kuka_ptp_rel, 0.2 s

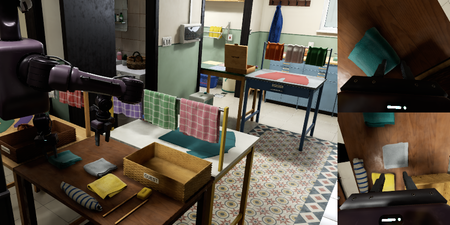R joints 75 29 -98 105 -72 -14 64, 392 -43 188, -1 12 -99, 99 15 1, 50. L joints 55 67 -122 115 -21 -34 -11, 249 254 35, 11 -8 -99, -79 60 -14, 41. Torso joints 900. Base. Camera -319 -1223 839, 66 67 -34, 72 -69 3

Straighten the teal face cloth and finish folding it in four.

R: PTP_REL {A1 0.00, A2 0.00, A3 0.00, A4 -0.08, A5 0.02, A6 0.04, A7 -0.07}
L: PTP_REL {A1 -0.64, A2 -0.98, A3 -0.02, A4 -1.27, A5 0.71, A6 0.29, A7 -0.08}
